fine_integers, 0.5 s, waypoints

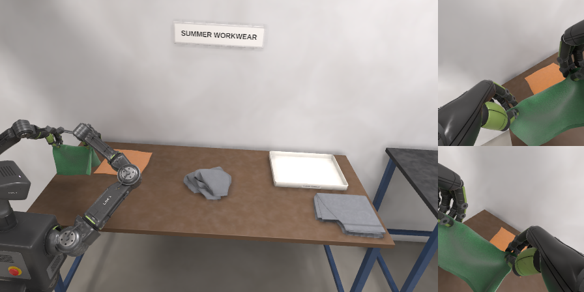R 543 -77 289, 18 18 -97, 97 10 20, 0, tips 18 46 122, 21 61 126, 4 57 124, -12 53 122, -27 55 110. L 535 77 289, 20 -17 -97, -98 -3 -20, 1, tips 20 -43 122, 25 -60 126, 4 -59 125, -13 -53 121, -27 -55 109. Base. Camera -759 -790 1154, 85 5 -52, 8 -100 5
54258,-7684,28929,20575,23131,4022,0,1772,4597,12182,2084,6099,12609,407,5692,12392,-1207,5252,12199,-2721,5504,10959,53532,7746,28858,-22007,21743,-4109,137,2017,-4340,12239,2508,-6034,12615,427,-5919,12487,-1262,-5252,12118,-2718,-5506,10919,0,0,0

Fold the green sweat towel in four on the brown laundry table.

57780,-5083,28325,20676,23190,4005,0,2066,7720,10266,1980,3637,11549,474,4810,12017,-1209,5337,12201,-2709,5502,10960,56726,10281,28251,-22031,21910,-3955,0,2071,-7679,10242,1962,-3700,11544,413,-4835,11978,-1261,-5328,12207,-2708,-5504,10920,-9,29,1
